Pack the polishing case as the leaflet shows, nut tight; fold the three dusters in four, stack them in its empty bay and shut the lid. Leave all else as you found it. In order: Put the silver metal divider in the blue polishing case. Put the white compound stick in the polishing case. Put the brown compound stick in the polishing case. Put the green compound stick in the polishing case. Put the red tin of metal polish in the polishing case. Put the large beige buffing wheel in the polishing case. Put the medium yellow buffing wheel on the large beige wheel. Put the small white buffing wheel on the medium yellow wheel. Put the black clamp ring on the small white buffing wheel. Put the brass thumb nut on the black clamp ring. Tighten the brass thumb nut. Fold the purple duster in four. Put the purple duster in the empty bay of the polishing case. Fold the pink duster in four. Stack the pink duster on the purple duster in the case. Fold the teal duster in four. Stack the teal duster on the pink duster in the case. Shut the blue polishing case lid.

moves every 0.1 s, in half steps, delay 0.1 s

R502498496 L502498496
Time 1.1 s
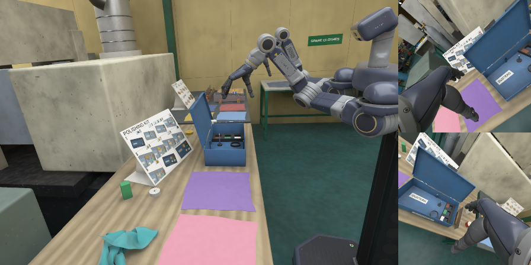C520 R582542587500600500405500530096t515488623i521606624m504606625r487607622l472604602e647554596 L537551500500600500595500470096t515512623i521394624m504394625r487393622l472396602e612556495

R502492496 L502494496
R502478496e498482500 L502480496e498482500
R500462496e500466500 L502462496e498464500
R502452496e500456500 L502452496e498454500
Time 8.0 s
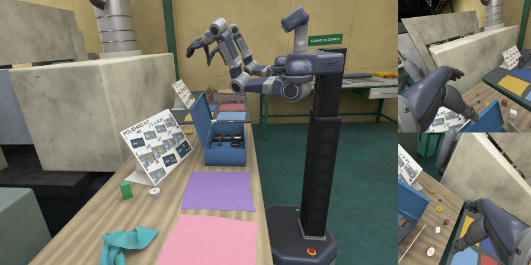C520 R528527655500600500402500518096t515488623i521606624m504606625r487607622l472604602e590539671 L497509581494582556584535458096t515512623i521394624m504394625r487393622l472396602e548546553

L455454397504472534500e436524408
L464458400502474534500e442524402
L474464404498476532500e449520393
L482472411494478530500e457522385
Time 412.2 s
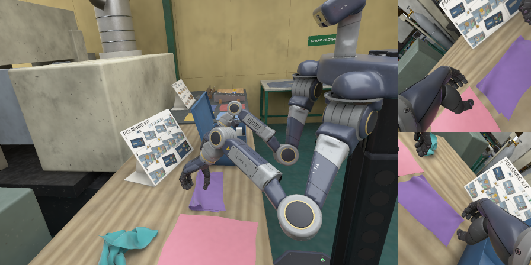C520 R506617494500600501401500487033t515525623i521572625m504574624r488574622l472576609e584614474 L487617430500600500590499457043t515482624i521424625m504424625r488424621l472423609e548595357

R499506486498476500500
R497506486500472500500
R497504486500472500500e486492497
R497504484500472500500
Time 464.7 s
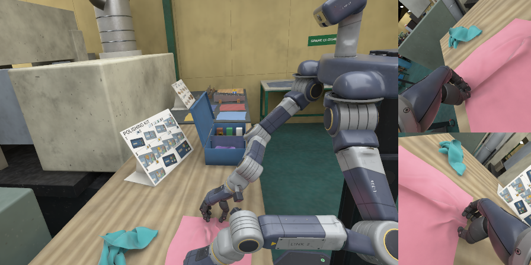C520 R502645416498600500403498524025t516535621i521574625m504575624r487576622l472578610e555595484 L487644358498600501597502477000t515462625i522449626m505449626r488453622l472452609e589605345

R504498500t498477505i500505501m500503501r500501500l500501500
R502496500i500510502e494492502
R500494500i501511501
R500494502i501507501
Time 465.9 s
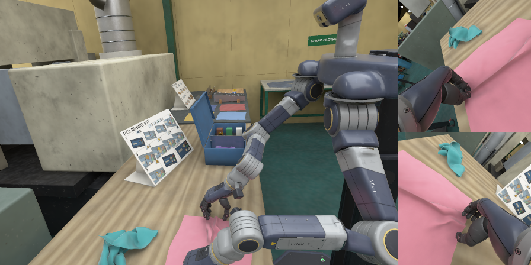C520 R502642416499600500403499524045t515517624i521577626m504577625r487577622l472579610e554594485 L487644358498600501597502477000t515462625i522449626m505449626r488453622l472452609e589605345

hold
R502494502
hold
R500496502
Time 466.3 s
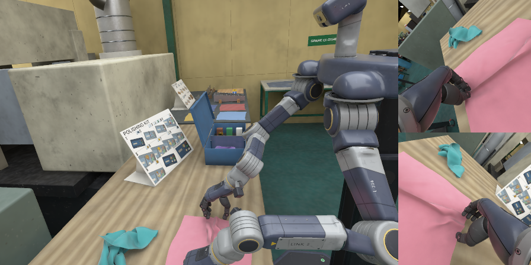C520 R502640416499600500403499524045t515517624i521577626m504577625r487577622l472579610e553594485 L487644358498600501597502477000t515462625i522449626m505449626r488453622l472452609e589605345

hold
R502498500
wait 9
R498498500t500495500i500505499m500505500r500506500l500506500
R496500498500498500500t500489500i500511499m500511500r500511500l501509500
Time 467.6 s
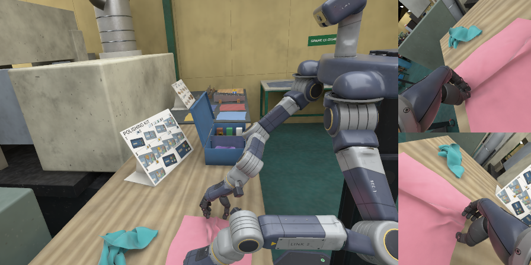C520 R502640416499600500403499524045t515517624i521577626m504577625r487577622l472579610e553593485 L487644358498600501597502477000t515462625i522449626m505449626r488453622l472452609e589605345

R494500496i500510500
R492500494500496500500
R490500493l500503499
R490500495500498500500
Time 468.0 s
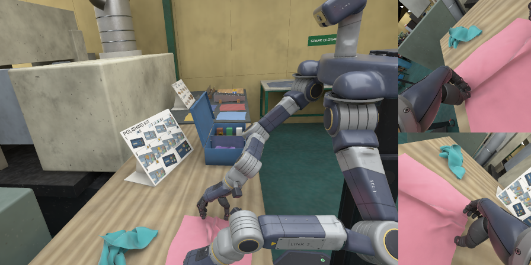C520 R500640415499600500403499522066t514507624i521588625m504587625r487587622l473588610e553593484 L487644358498600501597502477000t515462625i522449626m505449626r488453622l472452609e589605345

R492500495
R494500498500498500500
R496500498
hold
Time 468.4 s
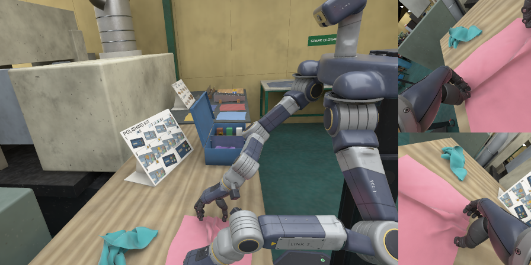C520 R498641414499600501402499521067t515506624i521588625m504587625r487588622l473590609e553592482 L487644358498600501597502477000t515462625i522449626m505449626r488453622l472452609e589605345

hold
hold
R504506502
R504514502498500502500
R502518502
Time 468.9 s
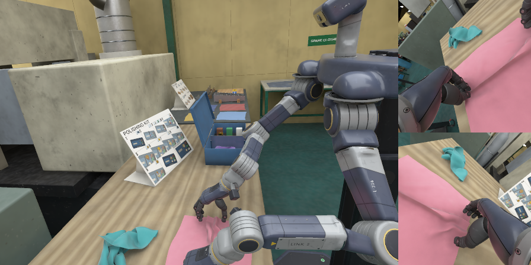C520 R498641414499600501402499521067t515506624i521588625m504587625r487588622l473590609e553592482 L487644358498600501597502477000t515462625i522449626m505449626r488453622l472452609e589605345

R502516502
hold
R502502500
hold
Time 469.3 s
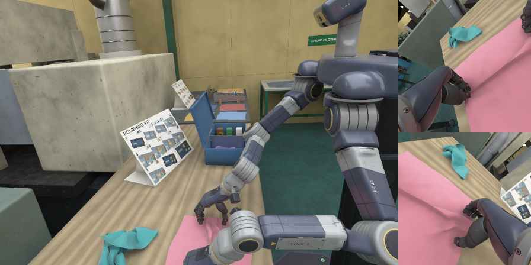C520 R498645414499600500402499521067t515506624i521588625m504587625r487588622l473590609e554593482 L487644358498600501597502477000t515462625i522449626m505449626r488453622l472452609e589605345

Rt501500500
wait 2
Rt501491500i500508500m500508500r500508500l500506498
Rt501481498i500513500m500517500r500513499l500512495
Rt501478496i500515499r500516500
Rt500486497l499508496
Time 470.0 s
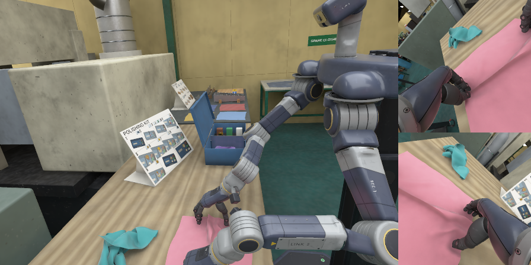C520 R498645414499600500402499521089t515494624i521598626m504599625r487597622l472598605e554593482 L487644358498600501597502477000t515462625i522449626m505449626r488453622l472452609e589605345

Rt500497500
Rt499504502
hold
Rt500503501
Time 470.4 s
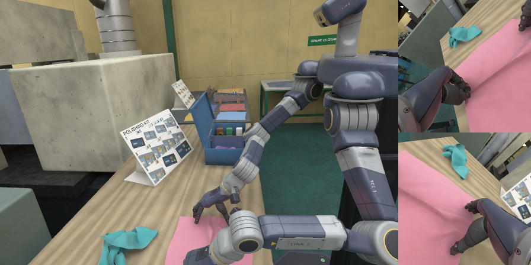C520 R498645414499600500402499521096t515487623i521604625m504604625r487605622l472604603e554593482 L487644358498600501597502477000t515462625i522449626m505449626r488453622l472452609e589605345

hold
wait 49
R502494502
R502490502500498500500
R502484500
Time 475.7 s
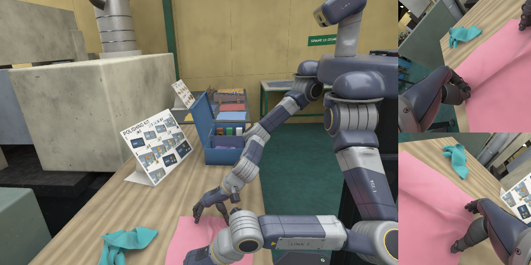C520 R498644414499600500402499520096t515489623i521604625m504604625r487605622l472604603e554593482 L487644358498600501597502477000t514462625i522449626m505449626r488453622l472452609e589605345

R502482500
R500484502
R500486502
hold
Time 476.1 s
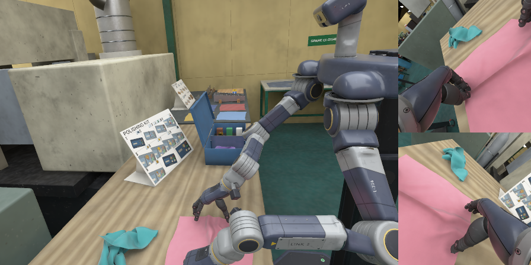C520 R498641414499600500402499520096t515489623i521604625m504604625r487605622l472604603e553592483 L487644358498600501597502477000t514462625i522449626m505449626r488453622l472452609e589605345

hold
R502500500502500500500
hold
R502498502
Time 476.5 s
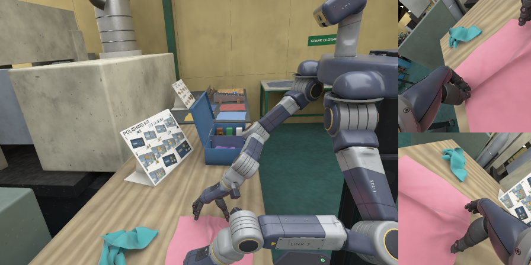C520 R498640414499600501402499520096t515489623i521604625m504604625r487605622l472604603e553592483 L487644358498600500597502477000t514462625i522449626m505449626r488453622l472452609e589605345

hold
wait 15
R502500500t500510501i500490501m500492501r500494500l501495503
Rt500515501i500485501m500487501r500489500l501491505
Rt500514500i500487500m500487500r500489499
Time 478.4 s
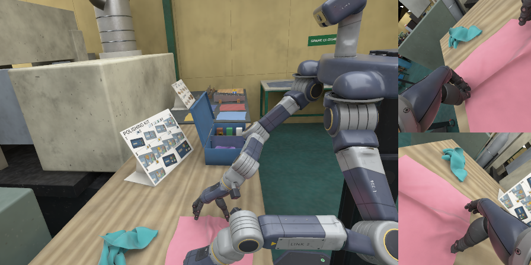C520 R498640414499600501402499520096t515491624i521602625m504603625r487604622l472603603e553592482 L487644358498600500597502477000t514462625i522449626m505449626r488453622l472452609e589605345

R504500500t500511500i500490500m500489500r500490499l500490504
Rt500512500i500489500m500488500r500489500l500488502
R504500498498500500500t500507500i500495500m500489500r500487500l500489501
R504500498t500505500i500496500m500495500r500494500l500497500
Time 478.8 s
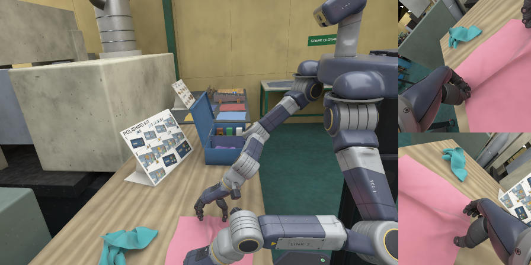C520 R499641414499600501402499520063t515508624i521585626m504587626r487590621l473588609e553592482 L487644358498600500597502477000t514462625i522450626m505449626r488453622l472452609e589605345

R504502500500502498500t500499500r500495500l500498499
R504502500t500509499i500494499m500498499r500497500l500499500
R504500500t500502500i500497500m500498500
Rt500510499i500495499m500496499
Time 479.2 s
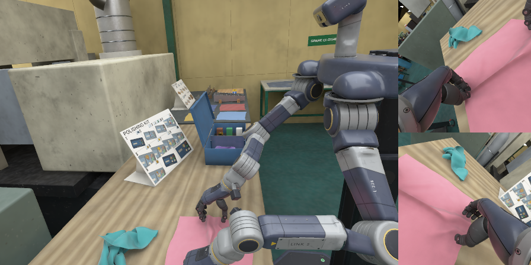C520 R499641413500600500402500521053t515513624i521581625m504581625r487581622l473582609e553592482 L487644358498600500597502477000t514462625i522450626m505449626r488453622l472452609e589605345

R504500500t500498500i500501500m500499500
Ri500501500
hold
hold
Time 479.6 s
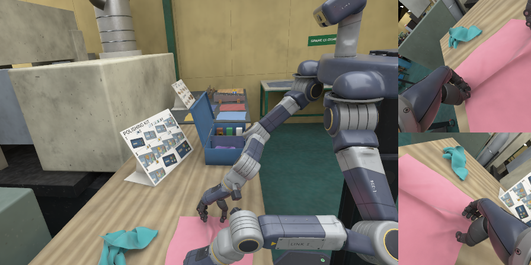C520 R500641413500600500402500521047t515517624i521578625m504578625r487579621l473581609e553592482 L487644358498600500597502477000t514462625i522450626m505449626r488453622l472452609e589605345

hold
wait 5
R500506502
R500514502
R502518502
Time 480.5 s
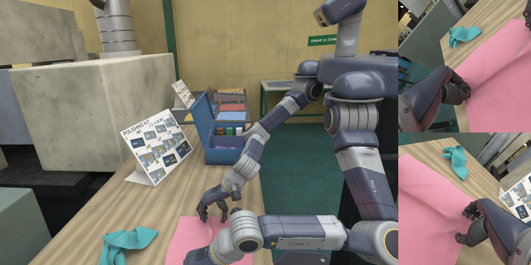C520 R499642413500600500402500521049t515515624i521579625m504578625r487579621l473581609e553592482 L487644358498600500597502477000t514462625i522450626m505449626r488453622l472452609e589605345

R502516502
R502510502
R502502500498498500500
hold
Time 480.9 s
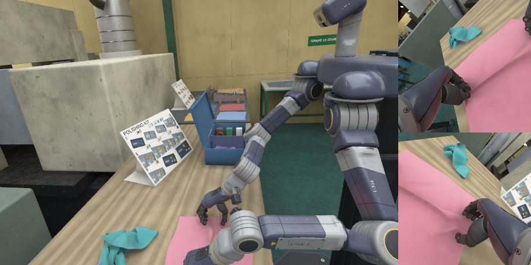C520 R499645413500600500402500521049t515515624i521579625m504578625r487579621l473581609e554593482 L487644358498600500597502477000t514462625i522450626m505449626r488453622l472452609e589605345

hold
Rt500500501m499501501
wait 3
Rt500505500i500495500m500495500r500495500l500496500
hold
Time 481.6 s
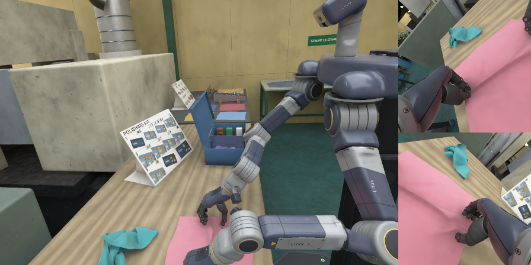C520 R499645413500600500402500520048t515516625i521579625m504578625r487579621l473581609e554593482 L487644358498600500597502477000t514462625i522450626m505449626r488453622l472452609e589605345

Rt500505500i500495500m500495500r500495500l500496500
R502504502t500505499i500496500m500495500r500495500l500496500
Rt500505499i500496500m500495500r500495500l500496500
Rt500505500i500496500m500495500r500495500l500496500
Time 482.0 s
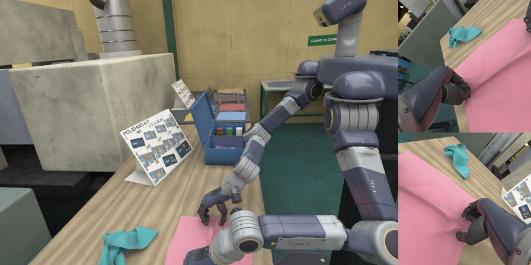C520 R499645413500600499402500520038t515520625i521573625m504572625r487573621l473576609e554594482 L487644358498600500597502477000t514462625i522450626m505449626r488453622l472452609e589605345

Rt500504500i500496500m500495500r500495500l500496500
Rt500504500i500496500m500495500r500495500l500495500
Rt500505500i500496500m500495500r500495500l500495500
Rt500505500i500496500m500495500r500495500l500495500
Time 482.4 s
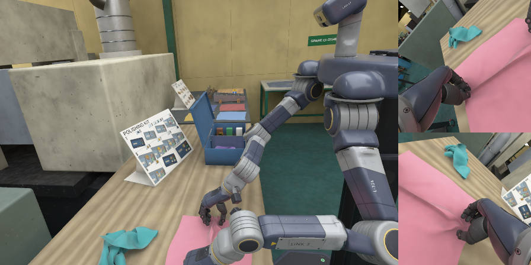C520 R499645413500600499402500520029t515523624i521568625m504566625r487566622l472570609e554594482 L487644358498600500597502477000t514462625i522450626m505449626r488453622l472452609e589605345

Rt500505500i500496500m500495500r500495500l500495500
Rt500506500i500496500m500495500r500495500l500495500
Rt500506500i500496500m500495500r500495500l500495500
Rt500506500i500496500m500495500r500495500l500495500
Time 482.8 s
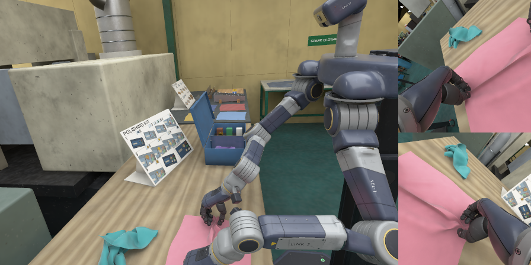C520 R499645413500600499402500520019t515528625i521563625m504560625r487560622l472564609e554594482 L487644358498600500597502477000t514462625i522450626m505449626r488453622l472452609e589605345

Rt500506500i500495500m500495500r500495500l500495500
Rt500507500i500495500m500495500r500495500l500494500
Rt500507499i500495500m500495500r500495500l500494500
Rt500508499i500495500m500495500r500495500l500494500
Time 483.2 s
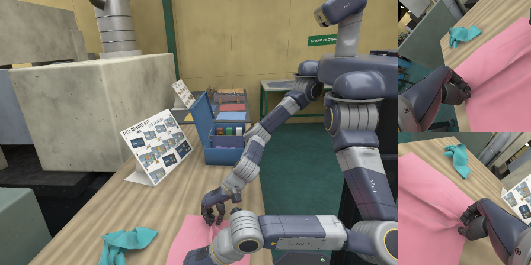C520 R500644413500600499402500520008t514533625i521557625m504554625r487555622l472558609e554594482 L487644358498600500597502477000t514462625i522450626m505449626r488453622l472452609e589605345

Rt500508499i500495500m500494500r500494500l500494500
Rt500505500i500494500m500494500r500494500l501494500
Rt500502499i500494499
Ri500493498
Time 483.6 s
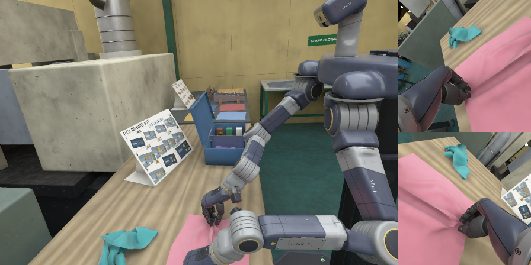C520 R499644413500600499402500520002t515535626i521554626m503549626r487548622l472550610e554593482 L487644358498600500597502477000t514462625i522450626m505449626r488453622l472452609e589605345

Rt501514496i499493498m501496498
Rt502524493i499491496m501494497
Rt503531489i498487494m501493496
hold
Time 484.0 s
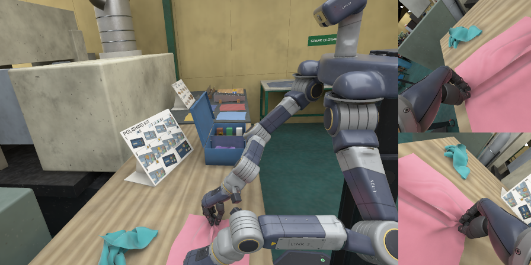C520 R499644413500600499402500520000t515535625i522551626m503549626r487547622l473549609e554593482 L487644358498600500597502477000t514462625i522450626m505449626r488453622l472452609e589605345

hold
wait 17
R502498504 L504498502
R502490504 L504490502
R502480502e492490501 L502480500
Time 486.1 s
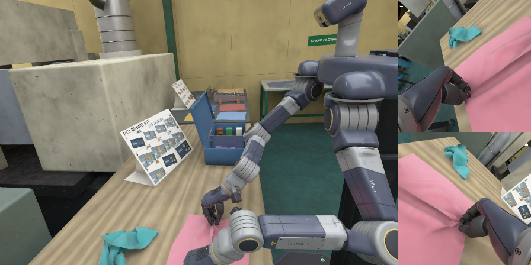C520 R499644413500600500402500520000t514537625i521552626m503550627r487547622l473549609e554593482 L488644358499600501597501476000t514462625i522450626m505449626r488453622l472452609e589605345

R504470502m502490495e490486501 L502470500m500513493
R504462504e490486501 L504462502
R504458504 L506458506
R507454508 L507454508
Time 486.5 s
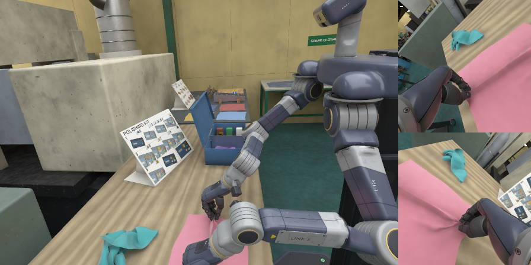C520 R499637413500600500402500520000t514537625i521552626m503550627r487547622l473549609e552591483 L488637358499600501597501477000t515462625i522449626m509449626r488453622l472452609e589603344

R509454513 L509454511498498500500
R511452515 L511452513e495484484
R511452517 L515452515500498498500e495482484
R513454517502500500500 L515454515e493484486
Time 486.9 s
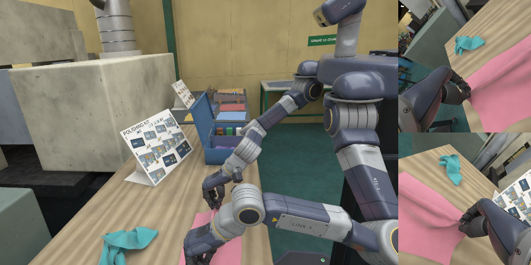C520 R501627416500600499402500520000t514537625i521552626m503550627r487547622l473549609e551590485 L490628360499600500597501478000t515462625i522449626m509449626r488453622l472452609e588601341

R513456517 L515456517500498500500e493486488
R513458519 L515458519
R513460523 L515460521500498498500
R514466527 L516464525
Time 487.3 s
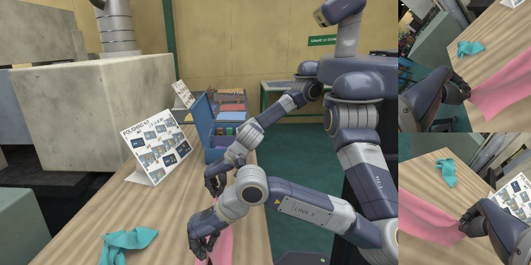C520 R504618419500600500402500520000t514537625i521552626m503550627r487547622l473549609e549588487 L492618364499600500598501479000t515462625i522449626m508449626r488453622l472452609e587598338

R516470529500498498500 L516470529
R518476533 L518476533500498500500
R518482539e498500530 L520482535
R519488543 L520486539498498498500
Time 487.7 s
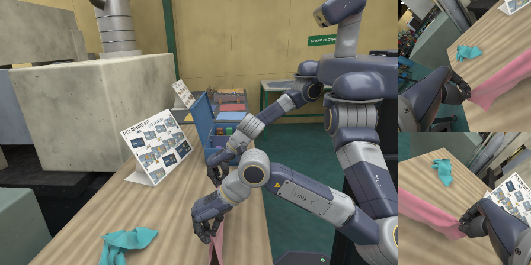C520 R507612426500600500402500519000t514537625i521552626m503550627r487547622l473549609e548588492 L496612370500600500598500480000t515462625i522449626m508449626r488453622l472452609e585596337

R519492545 L521490545
R519494545500500498500 L521492545
R519494545 L521494545e488500501
R521492547 L521494545500500498500e484498501
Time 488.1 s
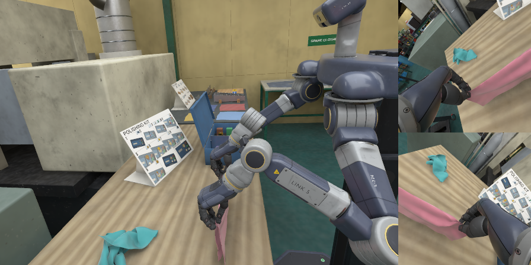C520 R510610435501600500402501519000t514537625i521552626m503550627r487547622l473549609e549590500 L500610379501600499598499481000t515462625i522449626m508449626r488453622l472452609e583597338

R521492547500498498500 L521494545500498498500e480498505
R521494547 L521492547
R519494547 L521492547
R519494547500500498500 L521494545500500498500
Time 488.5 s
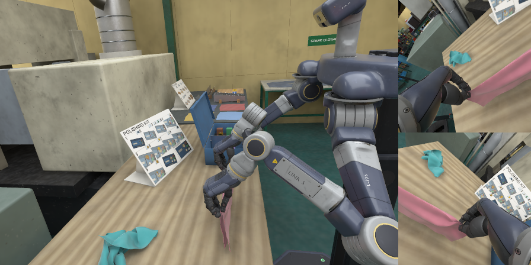C520 R514609445502600500402502518000t514537625i521552626m503550627r487547622l473549609e552593508 L504609389502600499598498482000t515462625i522449626m508449626r488453622l472452609e580597339

R519494547e514506537 L521494545
R521494545 L521494545500498498500
R521494547502500498500 L521494545
R521496547 L519494545
